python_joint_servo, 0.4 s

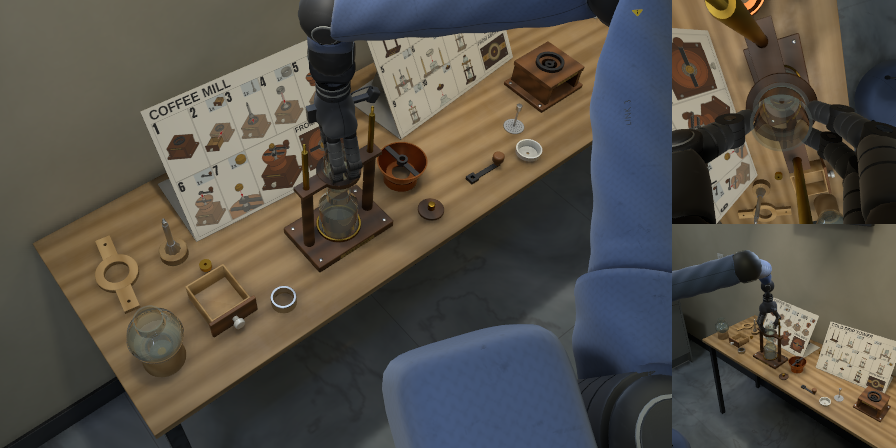R joints 115 48 -127 97 -72 13 -25, 783 -419 1012, -2 -2 -100, -95 32 1, 48, tips 0 -40 176, 15 33 178, -15 28 178. Torso joints 752. Base. Camera 51 143 2059, 47 -36 -81, -61 -79 0
arm.servo_j([2.002, 0.838, -2.213, 1.701, -1.254, 0.229, -0.435])
arm.gripper.move(0.048)
arm.move_thumb(0.000, -0.040, 0.176)
arm.move_index(0.015, 0.033, 0.178)
arm.move_middle(-0.015, 0.028, 0.178)
torso.move(0.752)
base.move(0.000, 0.000, 0.000)

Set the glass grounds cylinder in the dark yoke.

arm.servo_j([2.016, 0.840, -2.207, 1.703, -1.269, 0.238, -0.437])
arm.gripper.move(0.059)
arm.move_thumb(0.000, -0.047, 0.176)
arm.move_index(0.015, 0.040, 0.178)
arm.move_middle(-0.015, 0.037, 0.178)
